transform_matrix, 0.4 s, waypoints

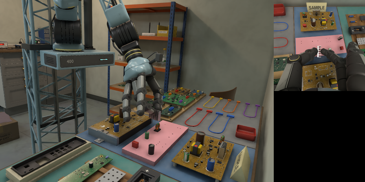R 710 -55 97, 57 -4 -82, 1 -100 6, 7, tips 0 -17 175, 30 101 174, 0 14 178, -30 101 174. Camera 1084 -544 315, -66 71 -26, 72 69 5
matrix: 0.820 0.015 0.573 0.710 0.045 -0.998 -0.039 -0.055 0.571 0.058 -0.819 0.097; gripper: 0.007; thumb: 0.000 -0.017 0.175; index: 0.030 0.101 0.174; middle: 0.000 0.014 0.178; ring: -0.030 0.101 0.174

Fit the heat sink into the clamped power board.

matrix: 0.743 0.384 0.548 0.698 0.342 -0.922 0.183 -0.063 0.576 0.052 -0.816 0.097; gripper: 0.000; thumb: 0.000 -0.005 0.171; index: 0.030 0.107 0.170; middle: 0.000 -0.003 0.171; ring: -0.030 0.094 0.176
